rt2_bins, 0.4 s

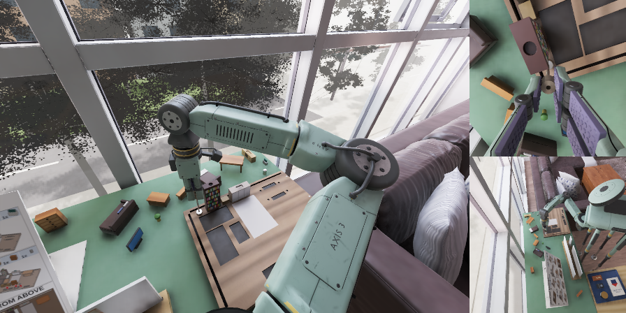R 609 85 128, 0 0 -100, -100 -9 0, 15. Base. Head -4 37. Camera 243 -6 531, 80 -6 -60, -7 -100 0

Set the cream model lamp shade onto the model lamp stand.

0 128 128 126 128 128 128 254 128 128 128 128 128
